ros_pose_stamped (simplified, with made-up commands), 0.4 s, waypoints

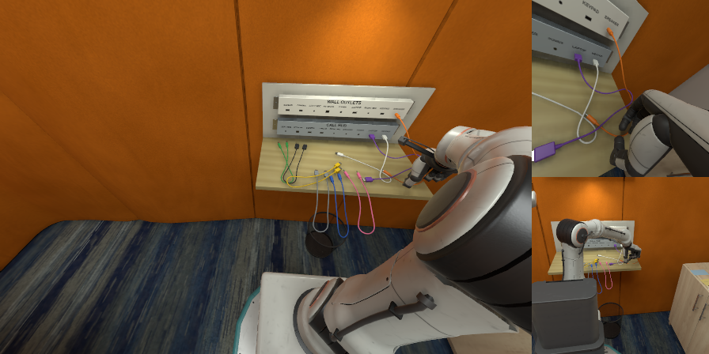R 496 -351 908, 4 0 -100, 73 -69 3, 3, tips 24 49 155, 25 85 157, 9 61 105, -14 57 94, -31 56 84. Base. Camera 19 160 1419, 67 4 -74, 7 -100 0
pose: {position: {x: 0.4958, y: -0.3511, z: 0.9081}, orientation: {x: 0.918, y: 0.396, z: 0.020, w: 0.007}}
gripper: {position: 0.0031}
thumb: {thumb_x: 0.0239, thumb_y: 0.0489, thumb_z: 0.1550}
index: {index_x: 0.0252, index_y: 0.0850, index_z: 0.1568}
middle: {middle_x: 0.0093, middle_y: 0.0614, middle_z: 0.1054}
ring: {ring_x: -0.0139, ring_y: 0.0569, ring_z: 0.0939}
little: {little_x: -0.0306, little_y: 0.0557, little_z: 0.0844}
base: {forward: 0.0000, left: 0.0000, turn_left: 0.000}

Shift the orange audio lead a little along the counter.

pose: {position: {x: 0.5016, y: -0.3564, z: 0.8734}, orientation: {x: 0.919, y: 0.394, z: 0.022, w: 0.008}}
gripper: {position: 0.0030}
thumb: {thumb_x: 0.0240, thumb_y: 0.0489, thumb_z: 0.1550}
index: {index_x: 0.0251, index_y: 0.0854, index_z: 0.1565}
middle: {middle_x: 0.0092, middle_y: 0.0614, middle_z: 0.1055}
ring: {ring_x: -0.0140, ring_y: 0.0569, ring_z: 0.0941}
little: {little_x: -0.0299, little_y: 0.0560, little_z: 0.0838}
base: {forward: 0.0001, left: 0.0000, turn_left: 0.000}
